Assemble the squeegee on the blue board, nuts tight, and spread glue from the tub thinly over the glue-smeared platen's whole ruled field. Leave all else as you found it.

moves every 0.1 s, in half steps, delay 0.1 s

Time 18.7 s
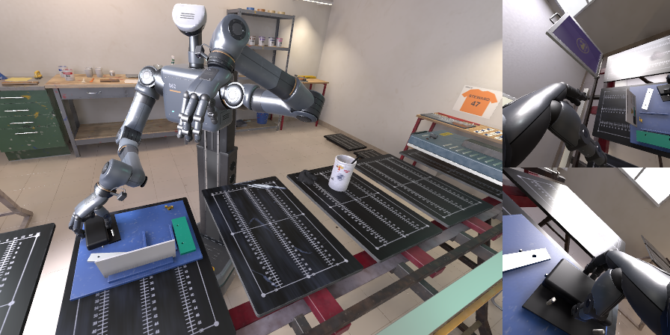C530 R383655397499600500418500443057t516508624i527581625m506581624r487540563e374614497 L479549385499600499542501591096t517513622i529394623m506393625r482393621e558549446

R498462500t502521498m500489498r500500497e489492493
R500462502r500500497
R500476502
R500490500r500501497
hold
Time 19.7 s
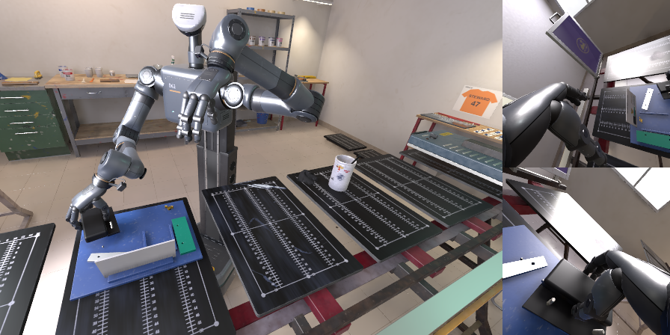C530 R384646397499600499423499437056t516508624i527581625m506581624r487542557e371613497 L479549385499600499542501591096t517513622i529394623m506393625r482393621e558549446

R516502502500466498500
R516502502500466498500
R518502502502468498500
R516502502502468500500
R518502500500466498500
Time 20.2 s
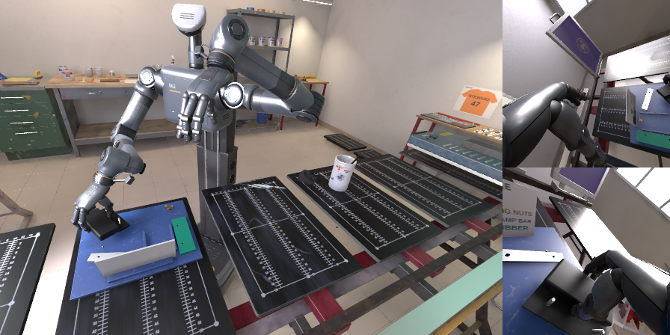C530 R388647398500600500446500416056t516508624i527581625m506581624r486542556e366613501 L479549385499600499542501591096t517513622i529394623m506393625r482393621e558549446

R516502500500466498500
R516502502500468498500e477492509
R516502502500468498500e477490507
R516502502500470498500
R512506501500474498500
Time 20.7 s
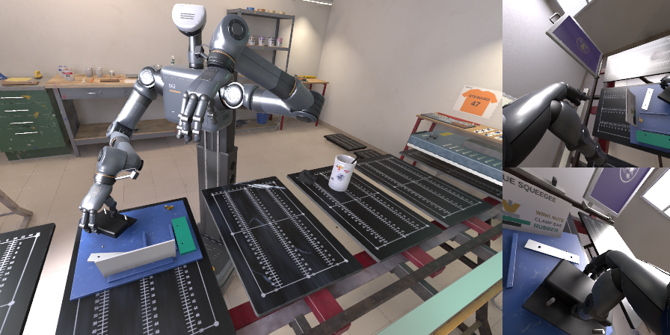C530 R393648398501600500475500403056t516508624i527581625m506581624r486542556e361611504 L479549385499600499542501591096t517513622i529394623m506393625r482393621e558549446

R508518501500482498500
R502526502
R500520502
hold
hold
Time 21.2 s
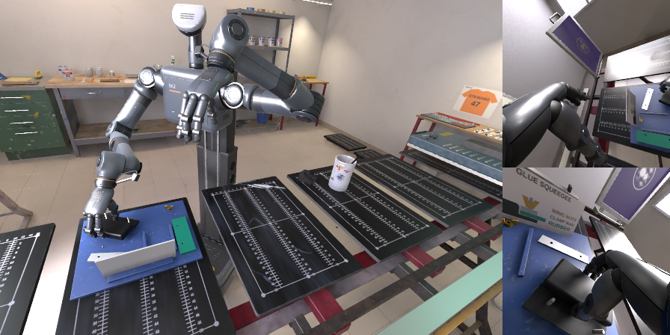C530 R394652398502600500483500402056t516508624i527581625m506581624r486542556e360611505 L479549385499600499542501591096t517513622i529394623m506393625r482393621e558549446

hold
R500506500500500502500
R500514500
R500516500500498502500
R500514500
R500508500
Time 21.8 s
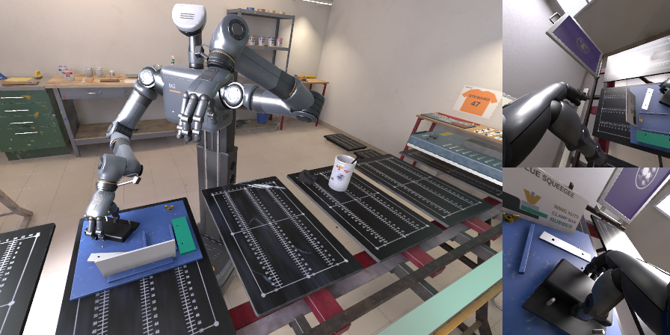C530 R394655398501600500483500401056t516508624i527581625m506581624r486542556e361612505 L479549385499600499542501591096t517513622i529394623m506393625r482393621e558549446

hold
hold
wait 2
Lr501508501
Lr503537497
Lr505563472
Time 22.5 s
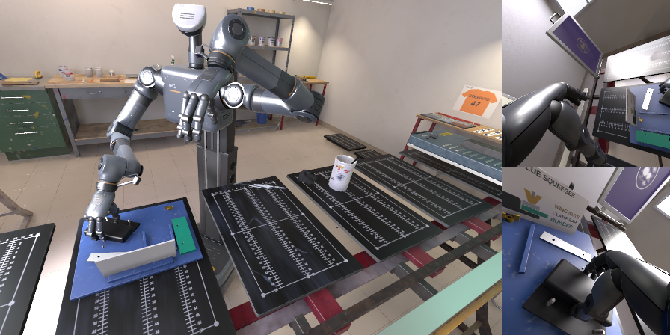C530 R394655398501600500484500401056t516508624i527581625m506581624r486542556e361612505 L479549385499600499542501591096t517513622i529394623m506393625r482398622e558549446

Lr504556453
Lr502530451
hold
Lr500500489
Lr500500496
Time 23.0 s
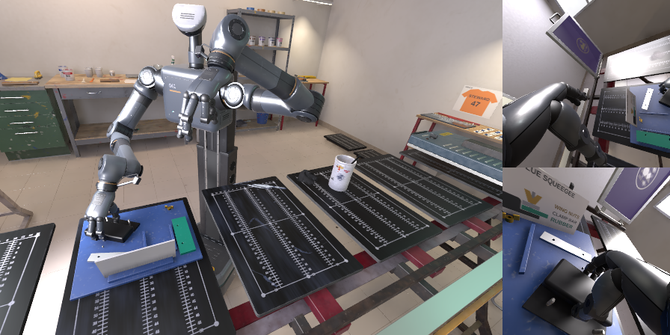C530 R394655398501600500484500401056t516508624i527581625m506581624r486542556e361612505 L479549385499600499542501591096t517513622i529394623m506393625r487460569e558549446

R500506502t501511500i500495500m500495500 L496512500500502500500t500495502i499505501m500506500
Rt500501500i500499500m500499500 L493530505500506500500t500489502i499511501m500511500
Rt500499500i500501500m500501500 L485554510500512500500t500489502i499511501m500512500
Rt500498500i500502500m500502500 L479578513500516500500t500490500i499512500m500512500
Rt500498500i500503500m500502500 L478594515500518500500t500492500i500502500m500506500
